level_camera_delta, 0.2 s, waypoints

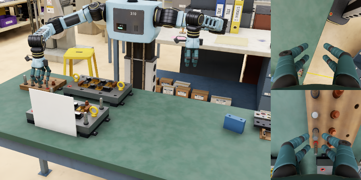R -510 643 1422, 0 100 -1, 37 1 93, 31, tips 18 -24 131, 19 23 131, -19 24 131, -19 -23 131. L 284 498 1336, 1 100 0, 7 0 100, 38, tips 19 27 131, 19 -27 131, -19 -27 131, -19 28 131. Base. Camera 717, 1 44 90, 100 -1 0

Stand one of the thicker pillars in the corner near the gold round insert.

R500505500500499500499t500499500i500500500m500500500r500500500 L500500501500501500501i500500500m500500500r500501500 B499499500
